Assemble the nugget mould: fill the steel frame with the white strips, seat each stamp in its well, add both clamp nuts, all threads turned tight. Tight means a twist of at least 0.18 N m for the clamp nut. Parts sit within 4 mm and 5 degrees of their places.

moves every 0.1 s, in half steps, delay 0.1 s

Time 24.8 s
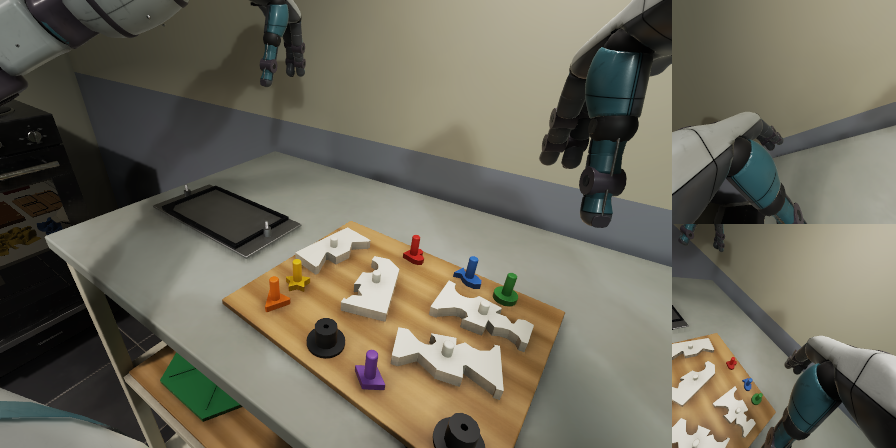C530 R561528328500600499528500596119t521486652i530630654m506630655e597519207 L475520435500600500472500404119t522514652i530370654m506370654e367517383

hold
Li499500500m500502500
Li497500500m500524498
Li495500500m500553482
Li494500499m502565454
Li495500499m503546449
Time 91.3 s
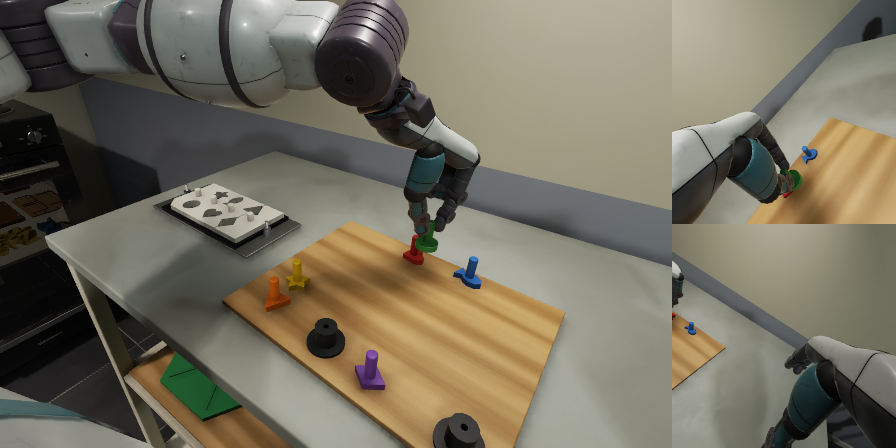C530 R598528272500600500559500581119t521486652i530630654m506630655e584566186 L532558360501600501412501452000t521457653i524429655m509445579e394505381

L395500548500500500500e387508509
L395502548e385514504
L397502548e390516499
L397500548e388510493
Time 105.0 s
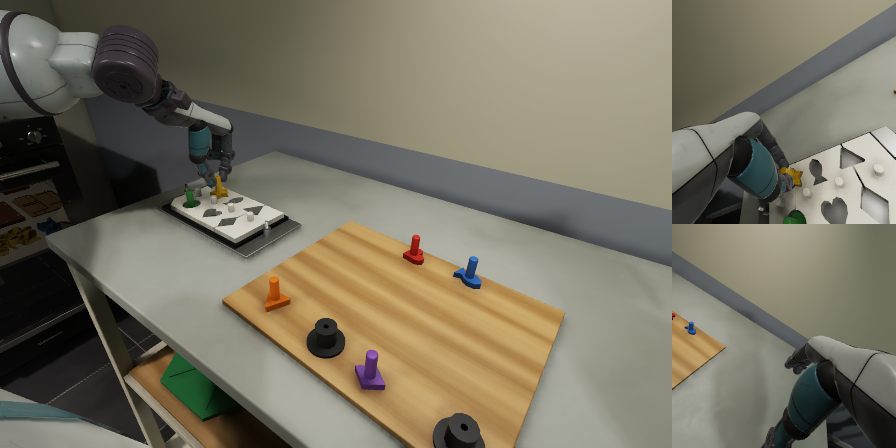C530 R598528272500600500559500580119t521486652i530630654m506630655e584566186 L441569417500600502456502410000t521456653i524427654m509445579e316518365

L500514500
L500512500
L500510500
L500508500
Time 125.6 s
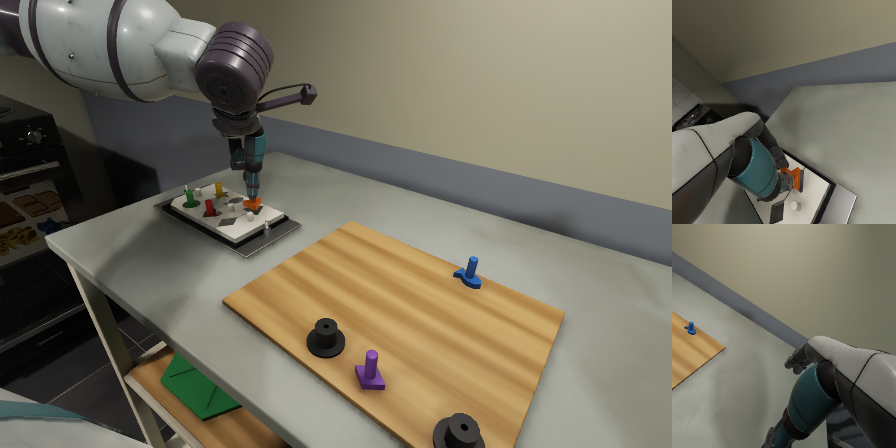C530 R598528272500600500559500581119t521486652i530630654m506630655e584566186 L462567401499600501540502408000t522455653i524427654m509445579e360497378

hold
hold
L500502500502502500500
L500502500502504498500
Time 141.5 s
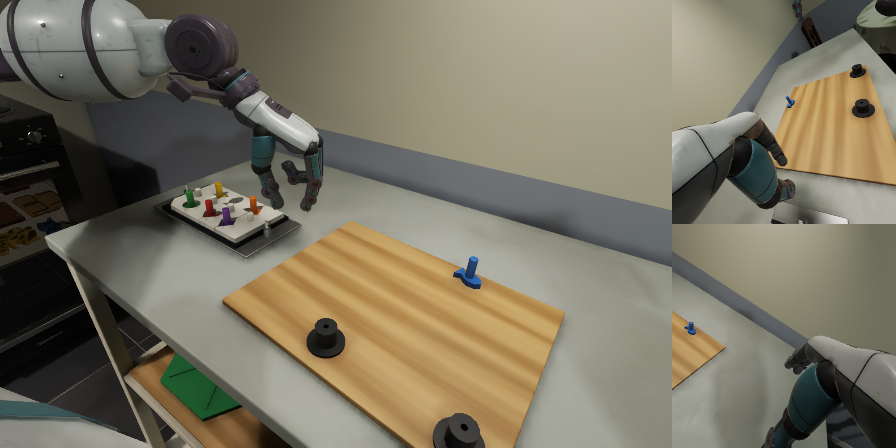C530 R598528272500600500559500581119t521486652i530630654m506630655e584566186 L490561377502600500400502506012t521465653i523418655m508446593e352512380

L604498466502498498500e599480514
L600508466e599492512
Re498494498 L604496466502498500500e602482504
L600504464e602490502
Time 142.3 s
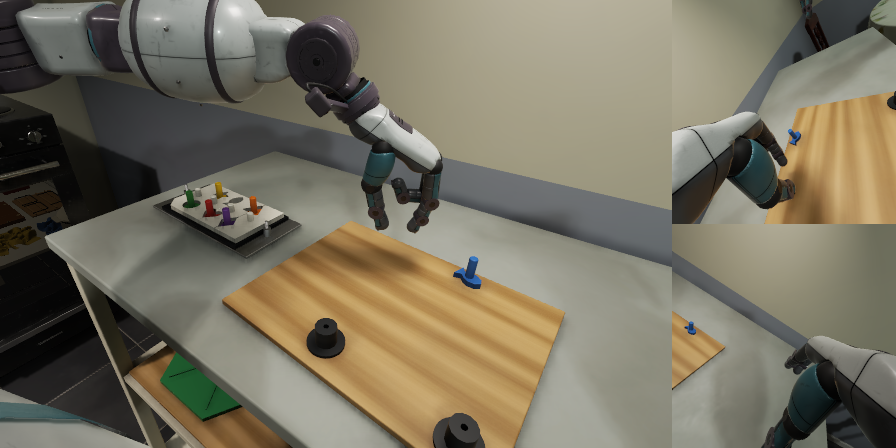C530 R598528272500600500559500580119t521486652i530630654m506630655e584566186 L532561363500600500400500504012t521465653i523418655m508446593e396506380

L596506469
L581508472502498498500
L565512478
L541514488
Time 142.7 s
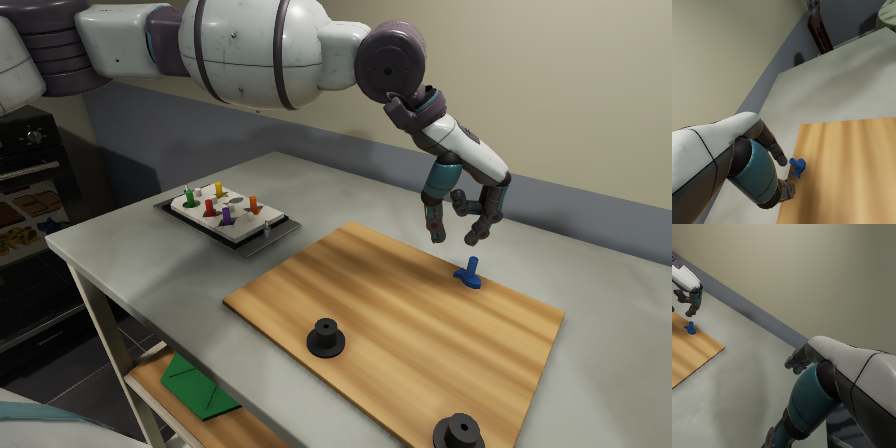C530 R598528272500600500559500580119t521486652i530630654m506630655e584566186 L550563356499600500400499503012t521465653i523418655m508446593e413507377

L521514494e521502494
L506510501
hold
hold
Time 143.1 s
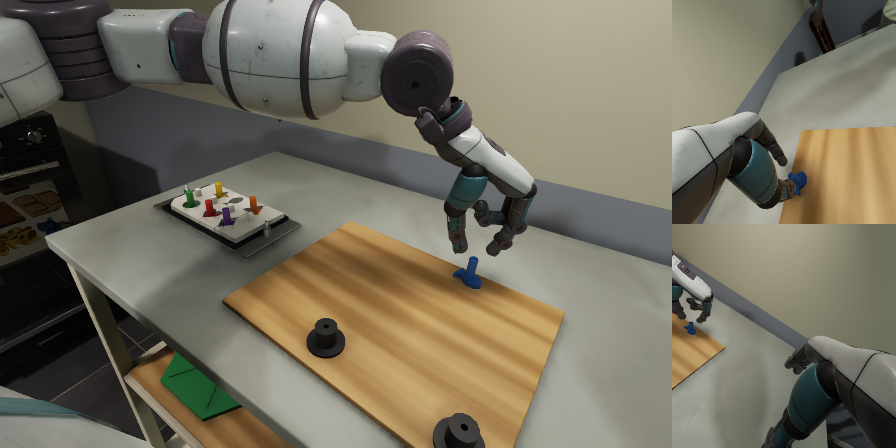C530 R598528272500600500559500580119t521486652i530630654m506630655e584566186 L554565355500600500400500503012t521465653i523418655m508446593e416507376

hold
L500504498
L500510498
L500516498
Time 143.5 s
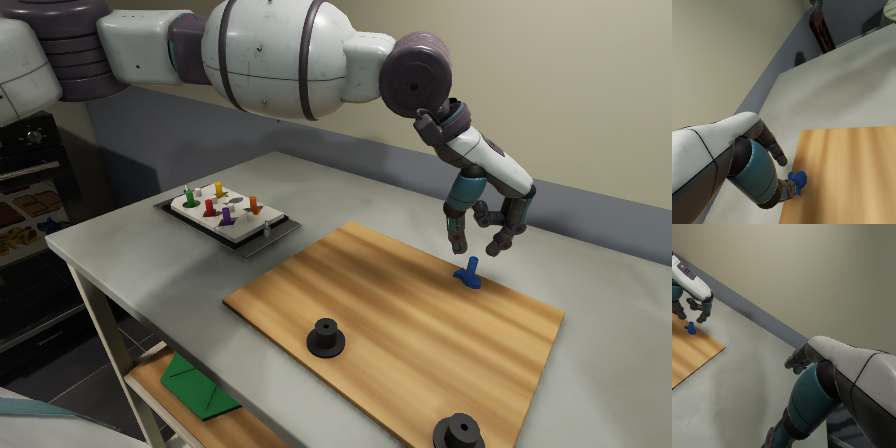C530 R598528272500600500559500580119t521486652i530630654m506630655e584566186 L554566355500600500400500503012t521465653i523418655m508446593e416507376

L500520500
L500520500
L500518500
L500514500
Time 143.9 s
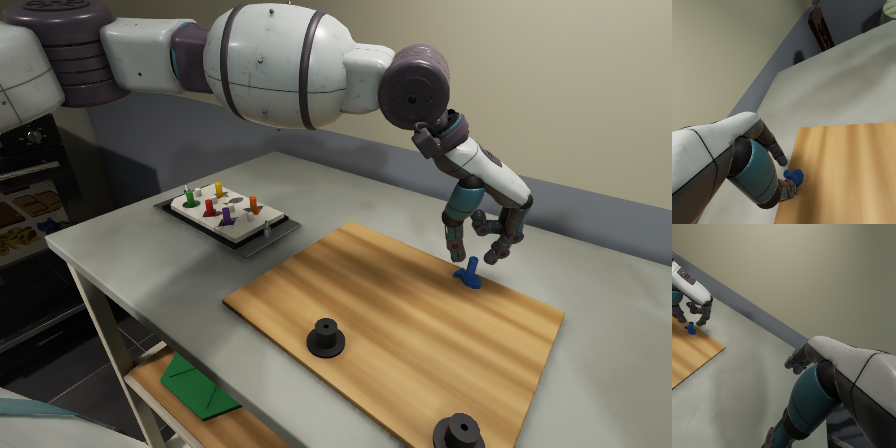C530 R598528272500600500559500580119t521486652i530630654m506630655e584566186 L554569355500600500400500503012t521465653i523418655m508446593e416510376

L500510500
hold
L500502500
hold
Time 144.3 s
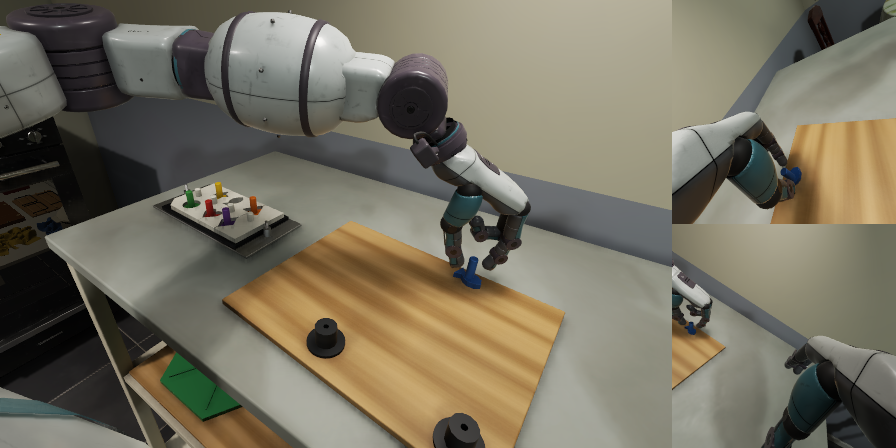C530 R598528272500600500559500580119t521486652i530630654m506630655e584566186 L554571355500600500400500503012t521465653i523418655m508446593e416511376

hold
Lt500496500i500505500
Lt500495500i500506500
Lt500495500i501507500
Lt500495500i501507500
Lt500496500i501507500
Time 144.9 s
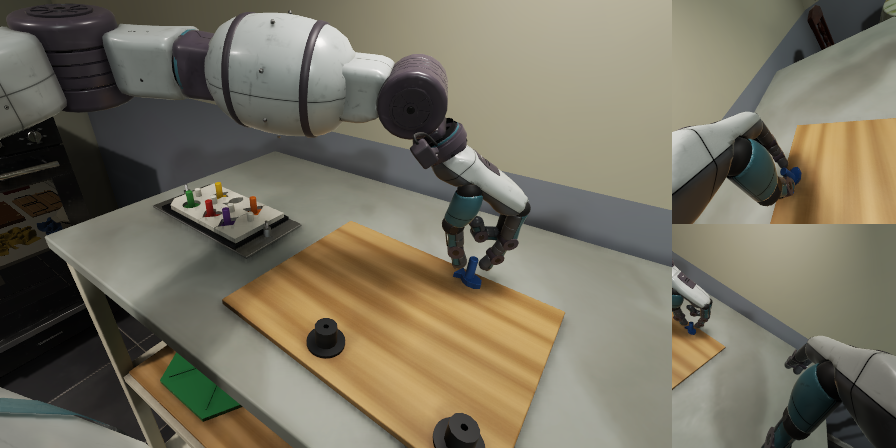C530 R598528272500600500559500580119t521486652i530630654m506630655e584566186 L554571355500600500400500503004t521460653i524425655m508446593e416511376

Lt500495500i501507500
Lt500498499i500503499
Lt501495498i501506497m500500498
Lt501491497i501509496m500501496
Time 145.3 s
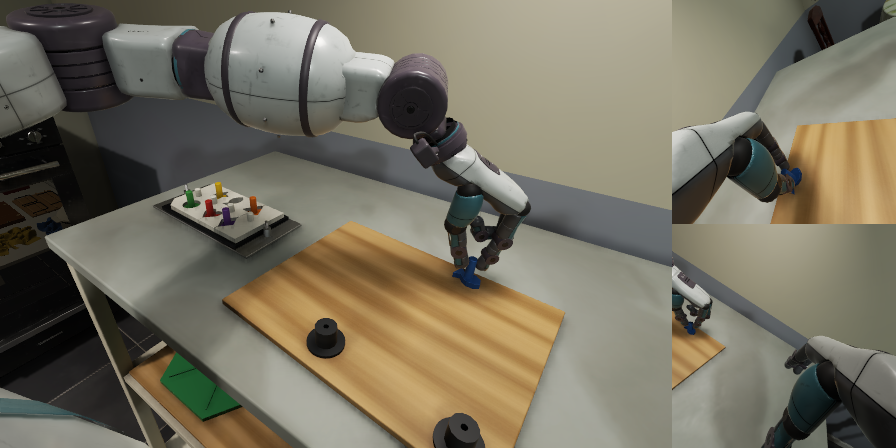C530 R598528272500600500559500580119t521486652i530630654m506630655e584566186 L554571355500600500400500503001t521459654i524429656m508446593e416511376

hold
Lm500500496
Lm500500496
Lm500500496
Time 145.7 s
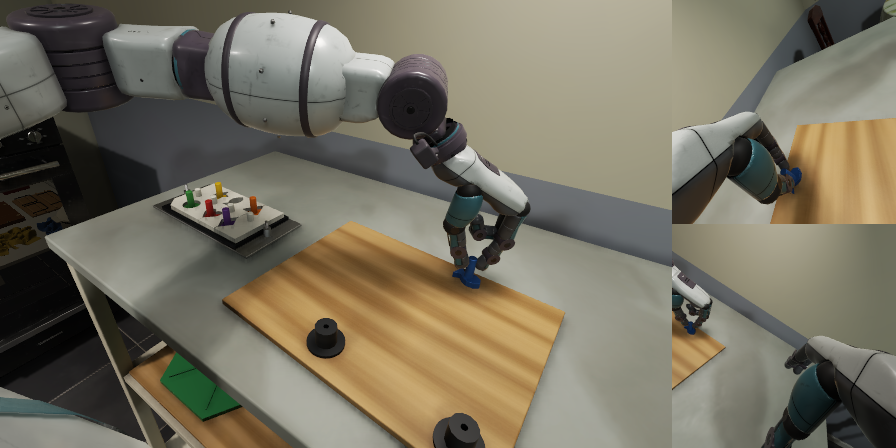C530 R598528272500600500559500580119t521486652i530630654m506630655e584566186 L554571355500600500400500503000t521458653i524430655m508446588e416511376

Lm500500496
hold
L500494500m500500496
L498484500
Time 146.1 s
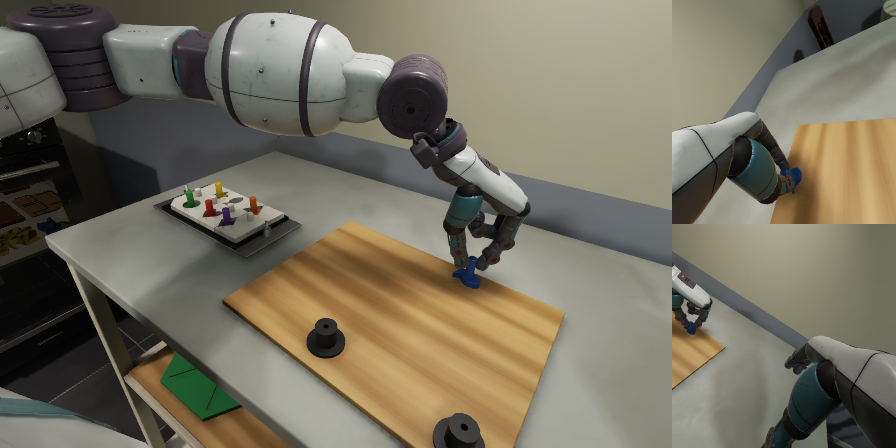C530 R598528272500600500559500580119t521486652i530630654m506630655e584566186 L554571355500600500400500503000t521458653i524430655m508446583e416510376

L489470505498494500500m500499497e490474499
L475458514498486500500
L455454526500476500500
L436462534500468500500m500499499
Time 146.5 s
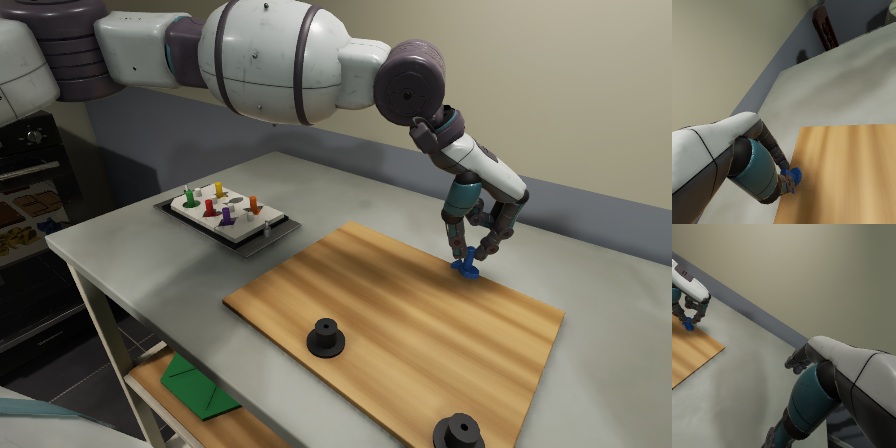C530 R598528272500600500559500581119t521486652i530630654m506630655e584566186 L551565357500600500400500496000t521458653i524430655m509445580e411504377

L428472539500462500500e429446503
L424482541500460502500e434448499
L424488539500460502500e434458499
L424494539500460502500e436468500
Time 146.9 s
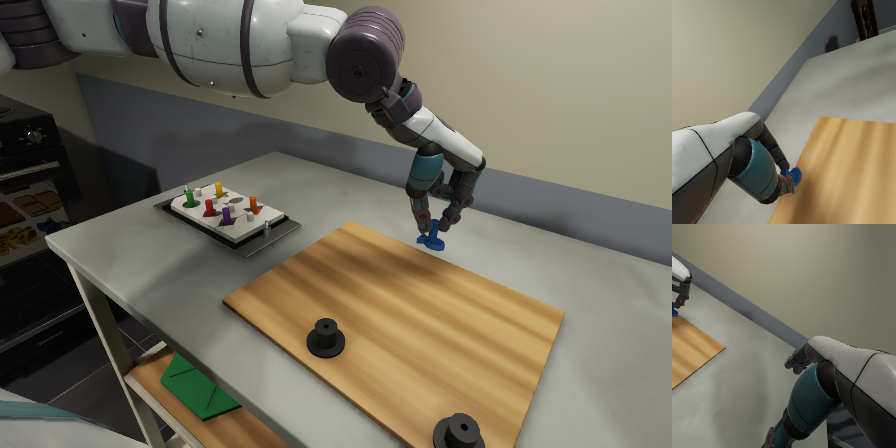C530 R598528272500600500559500581119t521486652i530630654m506630655e584566186 L536559365500600500405500470001t521458653i524430655m509444579e396494377

L424498541502460502500e440472498
L424498541502460502500e440472496
L424498541500460502500e444474494
L424500541500460502500e444478494
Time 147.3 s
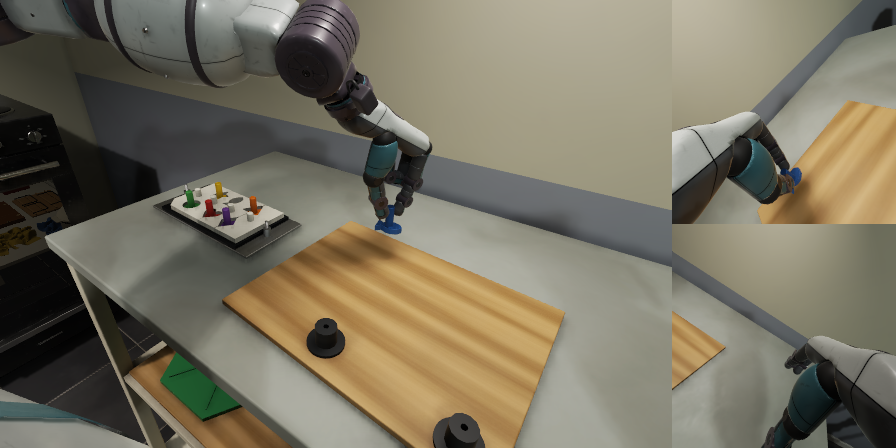C530 R598528272500600500559500581119t521486652i530630654m506630655e584566186 L520559373500600500417500444001t521458653i524430655m509444579e383489377

L426500541502460502500e452480493
L426502539502460502500e452484493
L426500539500460502500e455482491
L424500541500460502500e457486492
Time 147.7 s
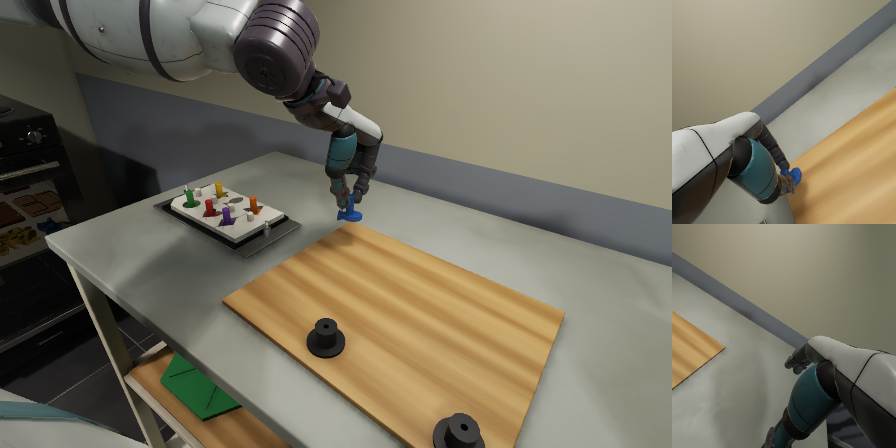C530 R598528272500600500559500581119t521486652i530630654m506630655e584566186 L505559381501600500437501423001t521458653i524430655m509444579e373486376

L424500541502460502500e457486492
L424502541502460502500e461490492
L426500541500458502500e463492492
L426500541500458502500e467490491
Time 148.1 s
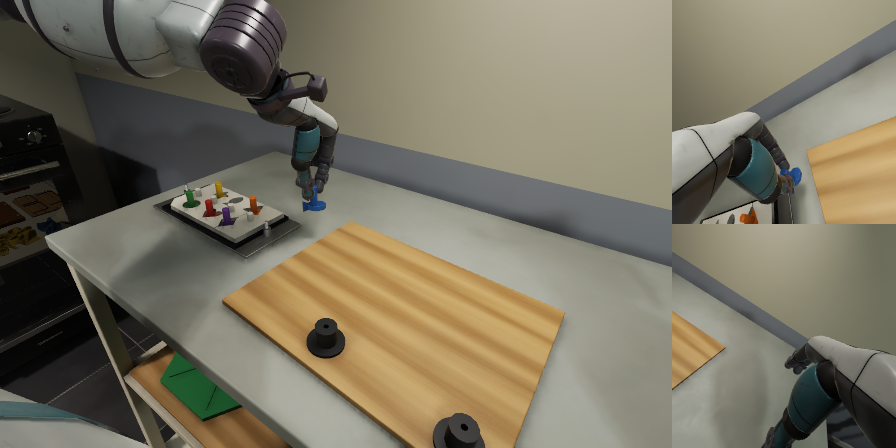C530 R598528272500600500559500581119t521486652i530630654m506630655e584566186 L489559390501600501461501408001t521458653i524430655m509444579e363484374

L424500541500460504500e467492491
L424500541502460504500e466500495
L424502541502460502500e465530505
L426506541500460502500
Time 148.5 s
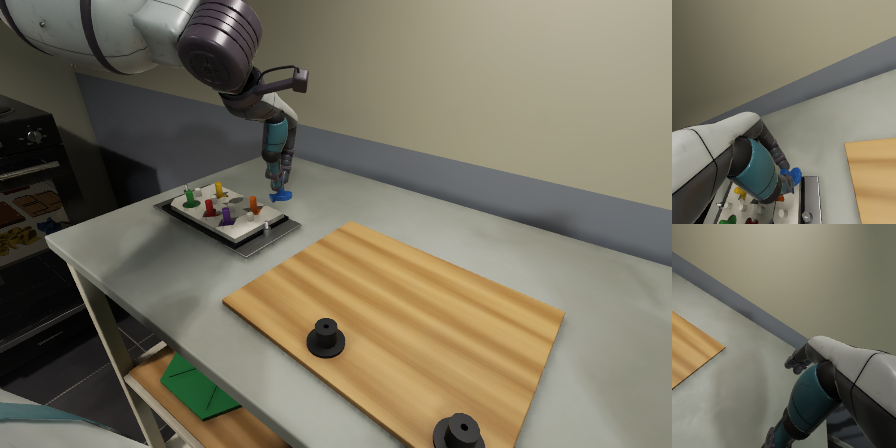C530 R598528272500600500559500580119t521486652i530630654m506630655e584566186 L473559398500600501490501401001t521458653i524430655m509444579e355486373

L424512541500460504500
L426512541500460504500
L434518536500464502500e476510498
L442526532500468502500e482508498
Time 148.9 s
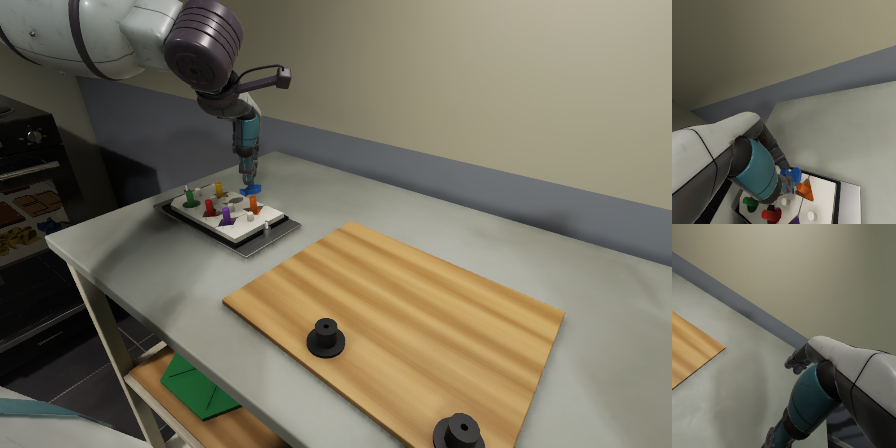C530 R598528272500600500559500581119t521486652i530630654m506630655e584566186 L458561406500600500518500402001t521458653i524430655m509444579e348490373

L458530522500478502500
L477528512500488502500
L491520505
L500510502500498502500
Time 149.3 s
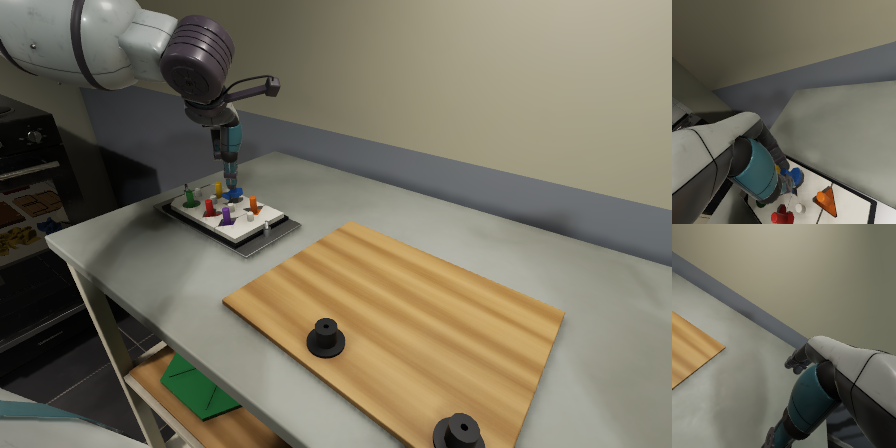C530 R598528272500600500559500581119t521486652i530630654m506630655e584566186 L450566410500600500531500405001t521458653i524430655m509444579e346492373

hold
hold
hold
L500502498
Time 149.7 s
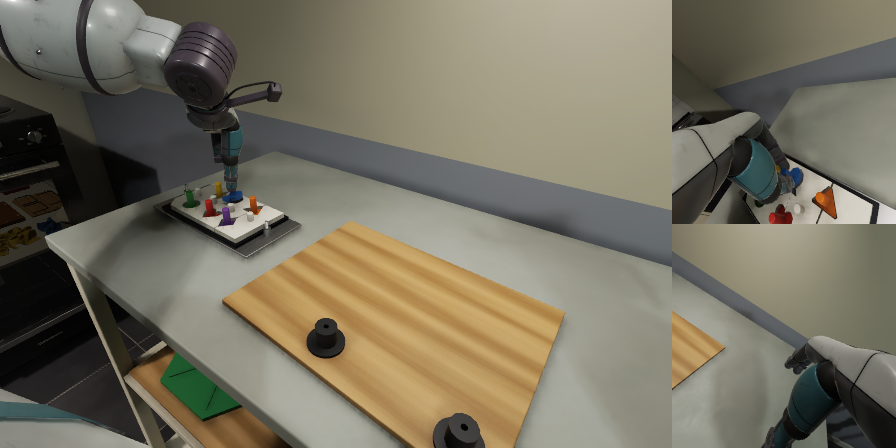C530 R598528272500600500559500580119t521486652i530630654m506630655e584566186 L450567410499600500532500405001t521458653i524430655m509444579e347492373

L500504498
L500506500
L500506500
L500508500
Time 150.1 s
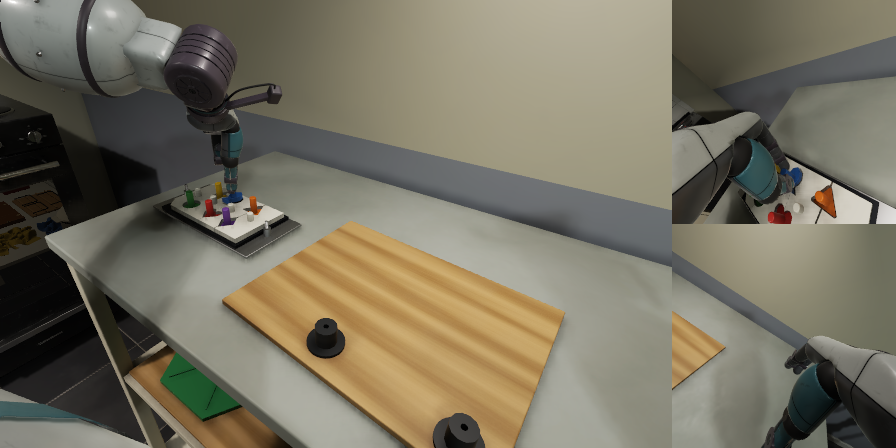C530 R598528272500600500559500580119t521486652i530630654m506630655e584566186 L450568410499600500532500405001t521458653i524430655m509444579e347493374

L500510500
L500514500
L500514500
L500512500
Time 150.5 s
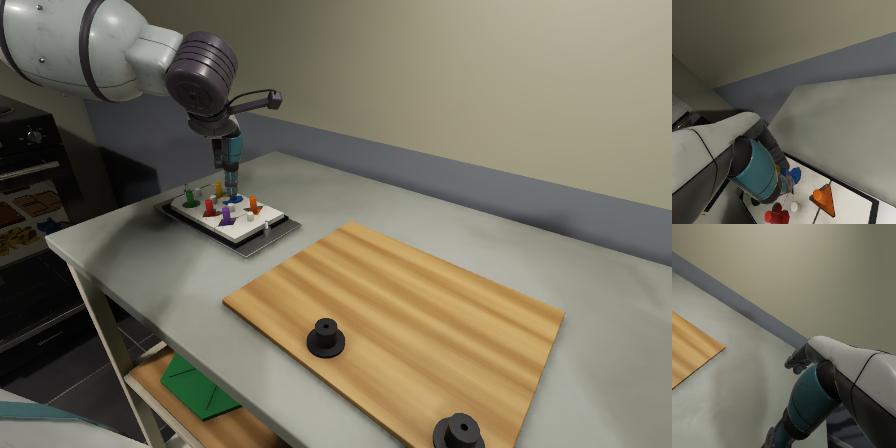C530 R598528272500600500559500580119t521486652i530630654m506630655e584566186 L450570410499600500532500405001t521458653i524430655m509444579e347494374

L500510500
L500510500
L500508500
hold
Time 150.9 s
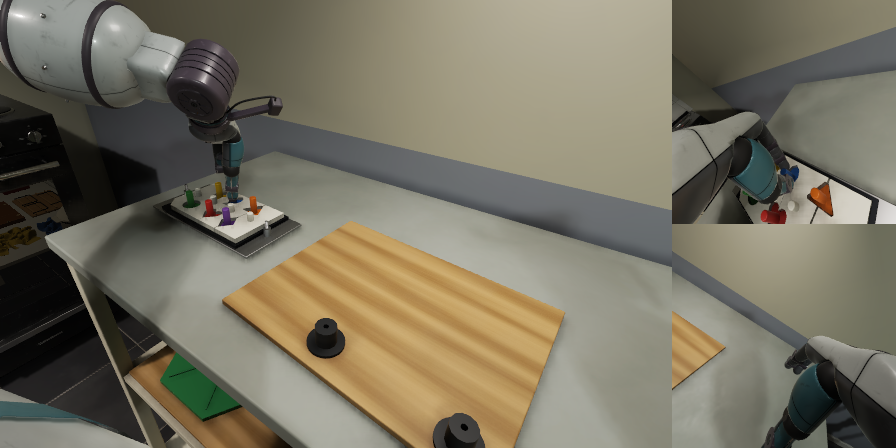C530 R598528272500600500559500580119t521486652i530630654m506630655e584566186 L450572410499600500532500405000t521458653i524430655m509444579e347495374

hold
Lt502494498i501506498
Lt500498500i500502500
Lt500501500i500499500
hold
Lt500501500
Lt500501500i500499500
Lt500503500i499497500
Lt500507500i498491500m500501503
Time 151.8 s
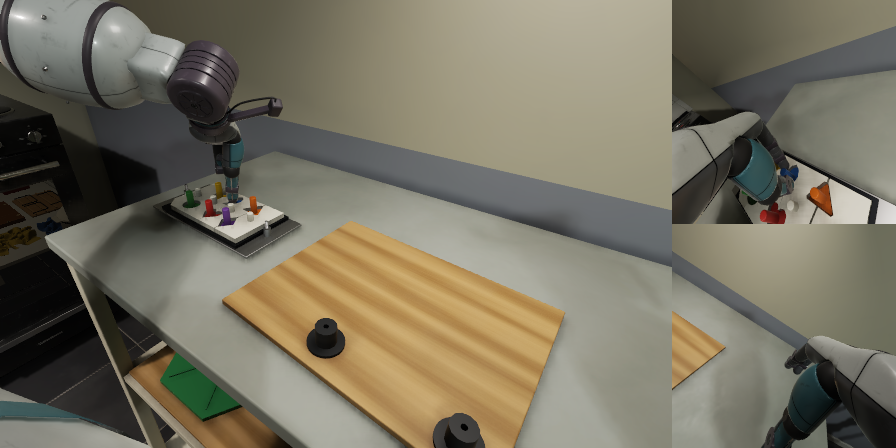C530 R598528272500600500559500580119t521486652i530630654m506630655e584566186 L450572410499600500532500405003t521460653i524427655m509444579e347495374

Li499491500m500503505
Lt500503500i499494500m500501509
Lm500499506
Lm500500504
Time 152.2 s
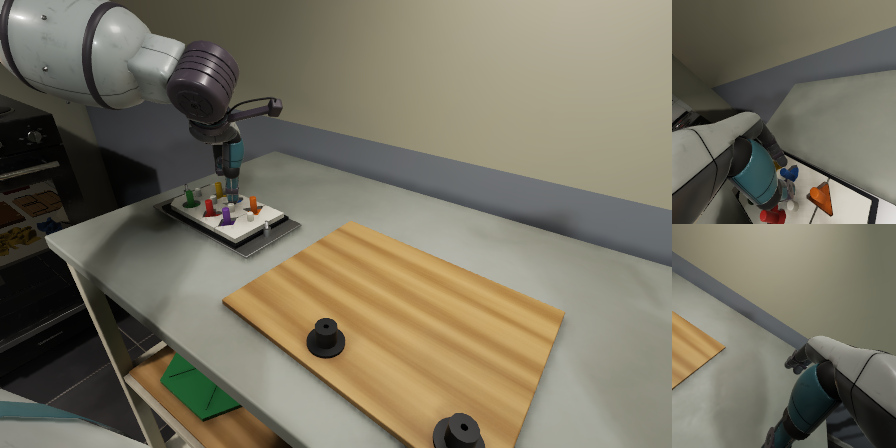C530 R598528272500600500559500580119t521486652i530630654m506630655e584566186 L450572410499600500532500405013t521466653i523418655m509446586e347495374

L500498500m500500503
L500490500m500500503e500488496
L500480500m500500503
L502460496500502500500m500500503
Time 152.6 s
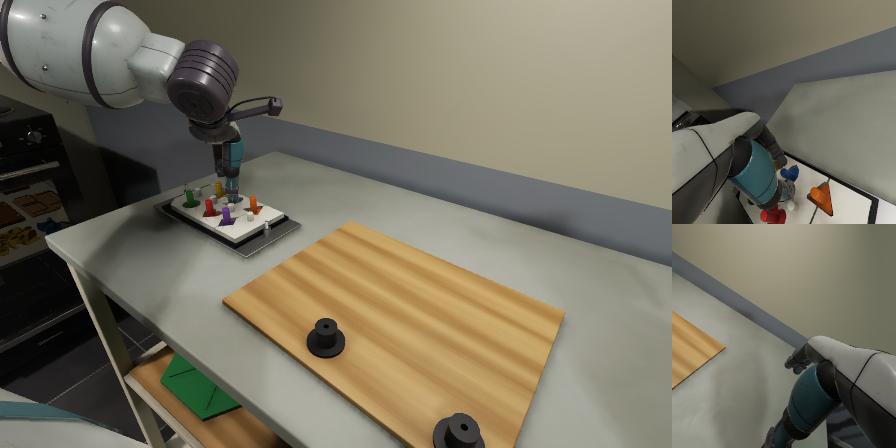C530 R598528272500600500559500581119t521486652i530630654m506630655e584566186 L450571410499600500532500405013t521466653i523418655m509446591e347493374

L505448488500504500500
L519448468500512498500m500499501
L532462445500520498500e507476493
L536480437500522500500e511476495
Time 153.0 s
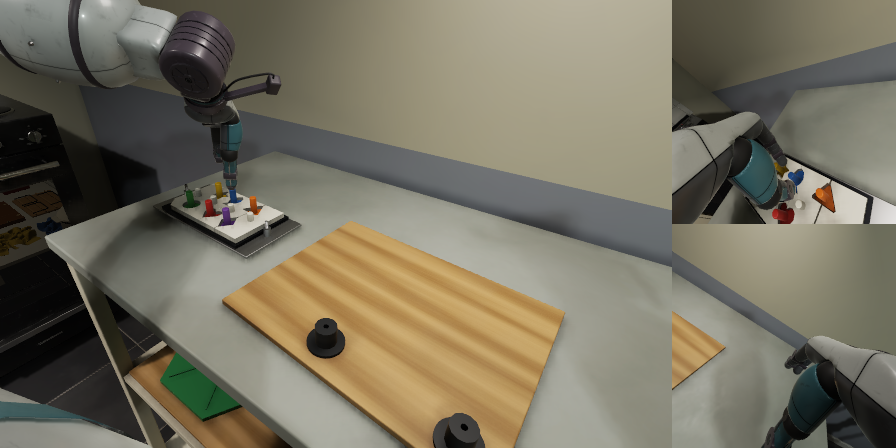C530 R598528272500600500559500581119t521486652i530630654m506630655e584566186 L453562406500600500526500403013t521466653i523418655m509446593e347489372

L532494445500520500500
L522506462498514500500
L512508479498508500500
hold
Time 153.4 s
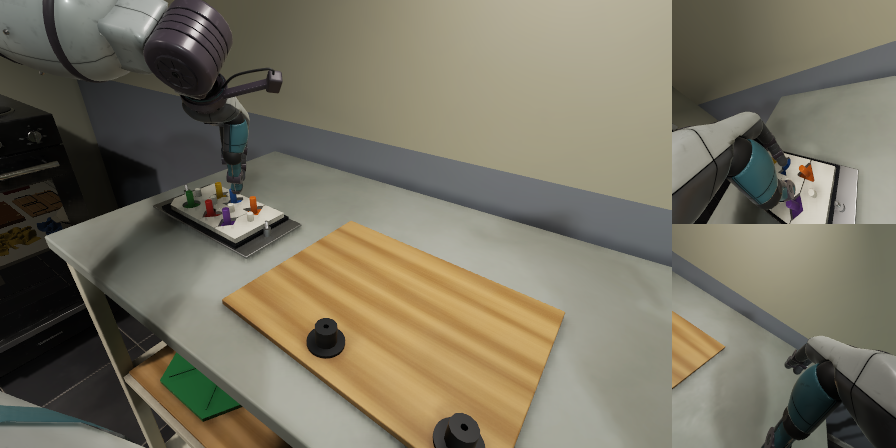C530 R598528272500600500559500580119t521486652i530630654m506630655e584566186 L459561396500600501514501401013t521466653i523418655m509446593e349488372

L500502498
hold
hold
L500500500
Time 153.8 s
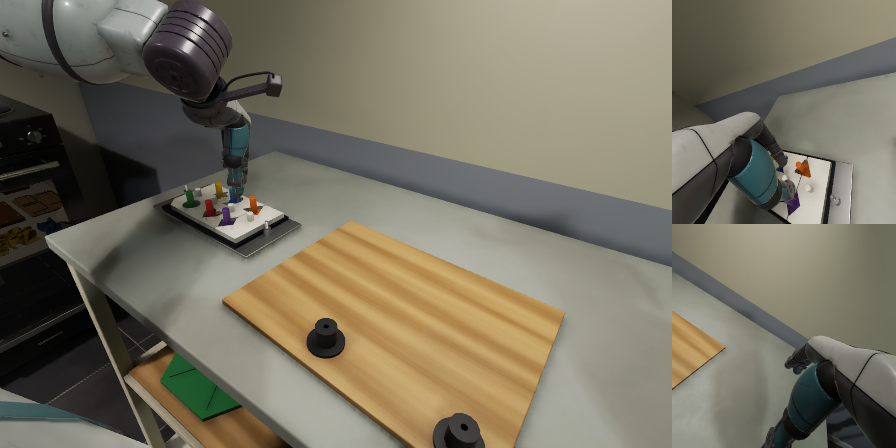C530 R598528272500600500559500580119t521486652i530630654m506630655e584566186 L459561395500600500513500401013t521466653i523418655m509446593e349488372

Lt500505501i500493501m500500505
Lt500519503i499477502m498494527
Lt501532502i506465501m498467552
Lt501540498i507464498m500442551
Lt500530496i508476496m502434530
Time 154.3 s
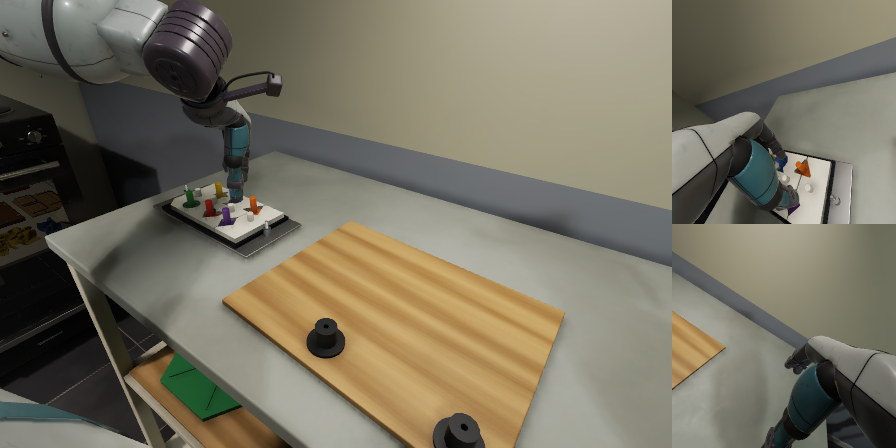C530 R598528272500600500559500580119t521486652i530630654m506630655e584566186 L459561395500600500513500401062t521491656i526388657m508428637e349488372

Li506488497
Lm501479500
hold
hold
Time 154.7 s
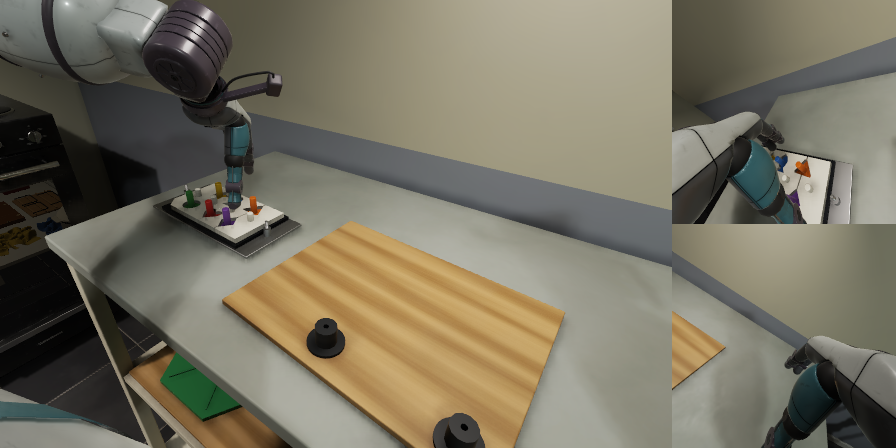C530 R598528272500600500559500580119t521486652i530630654m506630655e584566186 L459561395500600500513500401119t521514652i533371654m509371654e349488372

hold
L503494494t500492501i500506501m500504500
L507488487t500489501i500509501m500507500
L519484470t500487501i500511500m500510500
L531488451t500489500i500510500m500510500
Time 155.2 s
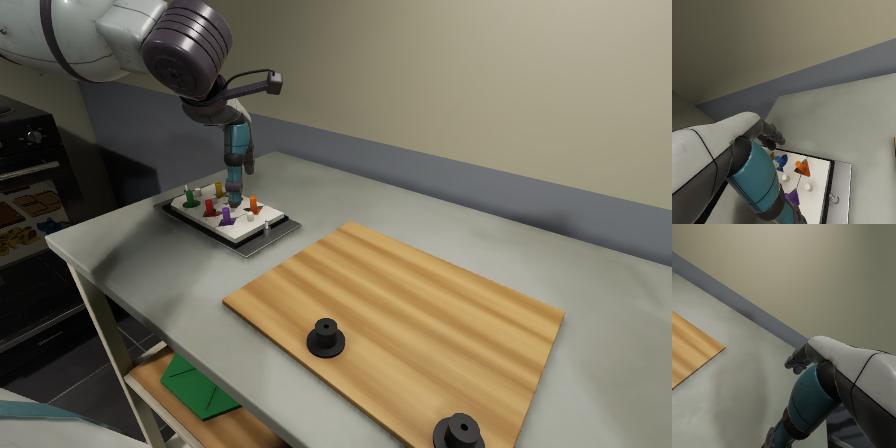C530 R598528272500600500559500580119t521486652i530630654m506630655e584566186 L460560393500600500513500401107t521505653i533379655m509375654e350487372

L543492428t500489500i500510500m500511500e552476503
L551494413t500490500i500510500m500511500e568472503
L556494407t500489500i500511500m500511500e578472502
L556496405t500489500i500511500m500510500e584474501
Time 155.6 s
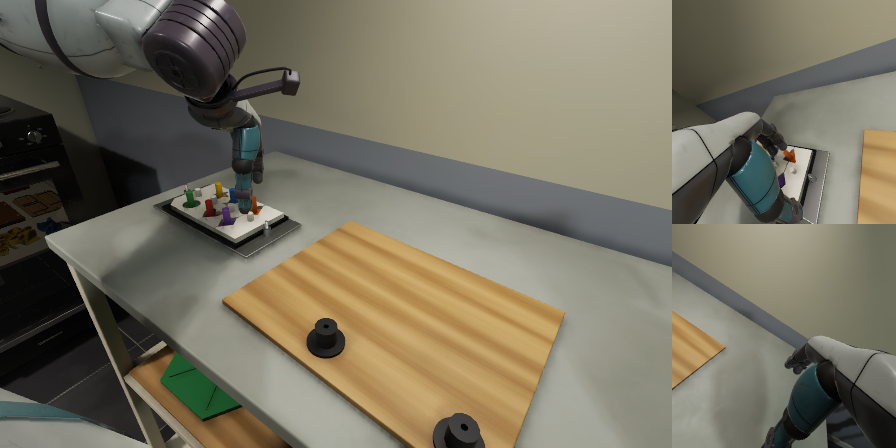C530 R598528272500600500559500580119t521486652i530630654m506630655e584566186 L469558378500600500513500401079t521491653i533392654m509389654e364482373

L556500405t500489500i500510500m500510500e586480501
L556500403t500490500i500510500m500511500e593482497
L556502403t500491500i500511500m500511500e597482492
L558500403t500492500i500511500m500511500e598480488
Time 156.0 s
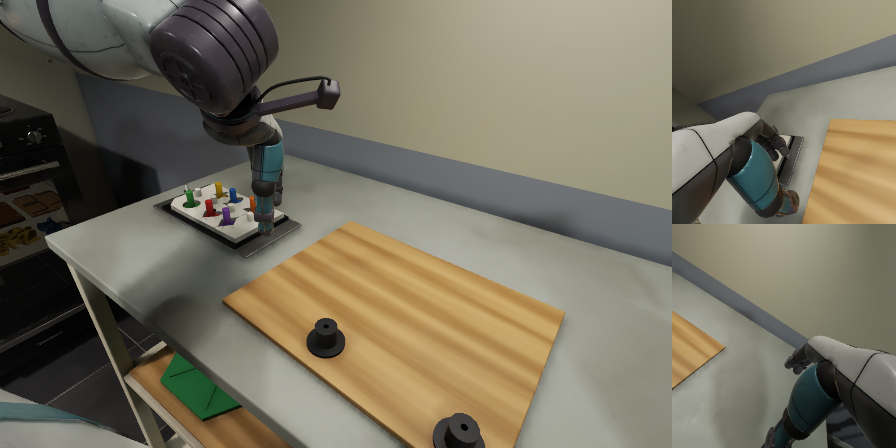C530 R598528272500600500559500580119t521486652i530630654m506630655e584566186 L480558358500600501513501401053t521478653i533406655m509403654e383477372

L556502403t500493500i500505500m500506500e600486484
L556504403t500498500i500503500m500504500e601486480
L556508407t500498500m500504500e603492476
L553512411i500502500m500501500e599496474
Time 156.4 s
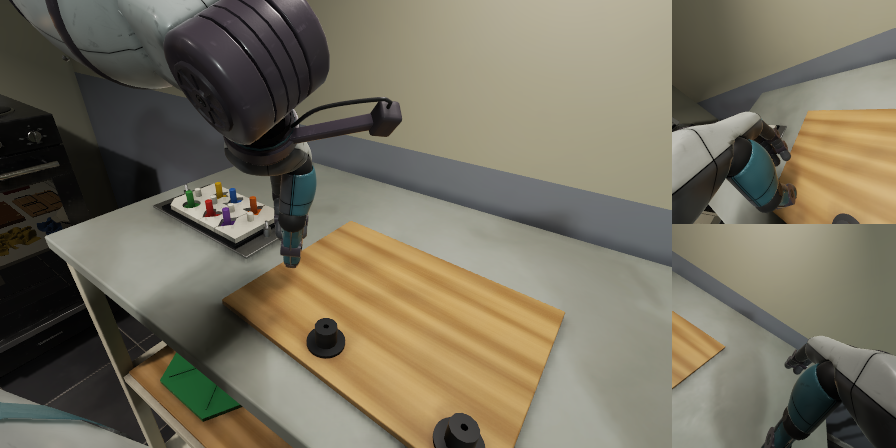C530 R598528272500600500559500580119t521486652i530630654m506630655e584566186 L491558338500600501513501401038t521471653i533414655m509412654e404474367

L544520424t500501500i500501500e585502476
L534526441t500499500m500501500e568506481
L520526466t501495499i500502499m500503499
L510524485t500499500i501500500m500499500
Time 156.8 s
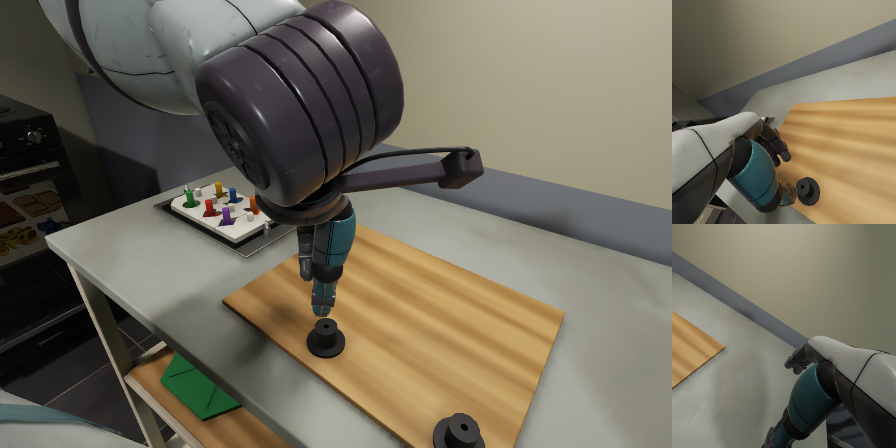C530 R598528272500600500559500580119t521486652i530630654m506630655e584566186 L500562324499600501513501401035t521470653i533415654m509413654e420475363

Li500499500m500500501
L500506500
hold
hold
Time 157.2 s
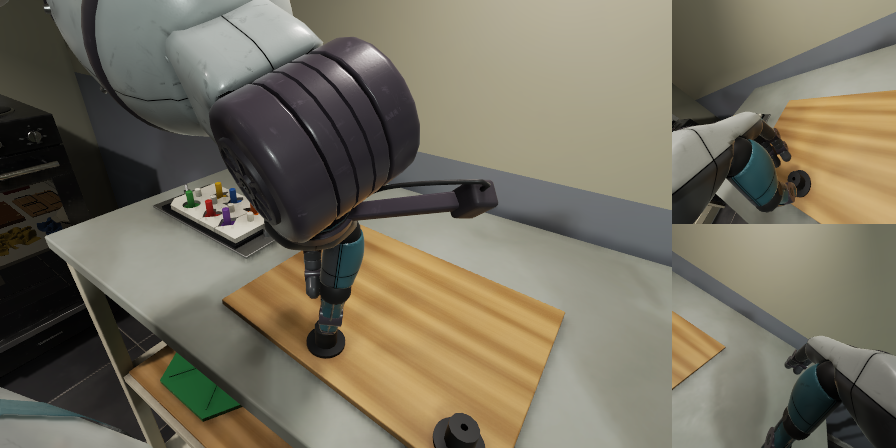C530 R598528272500600500559500581119t521486652i530630654m506630655e584566186 L501565323499600500513500401034t521469653i533415654m509414655e421477363

L500508500
L500516500
L500526498
L500530498500500498500e509538515
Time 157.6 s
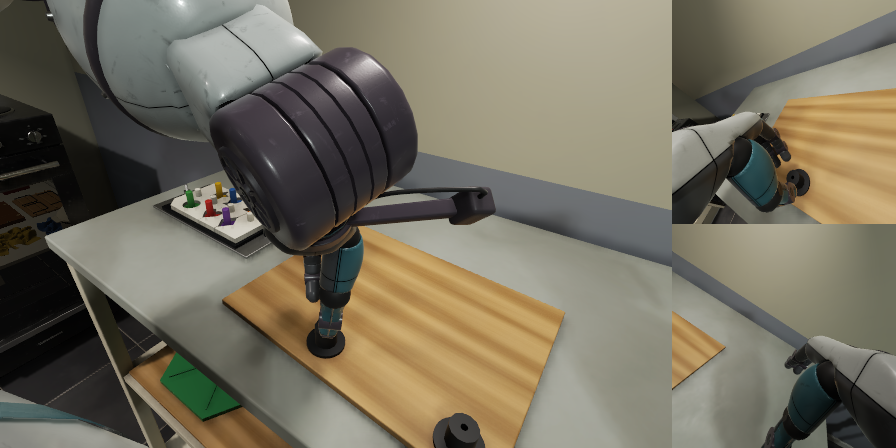C530 R598528272500600500559500580119t521486652i530630654m506630655e584566186 L501567323499600500513500401034t521469653i533415654m509414655e422478364

L500532498e508558525
L500532500e506552523
L500524502
L500516500
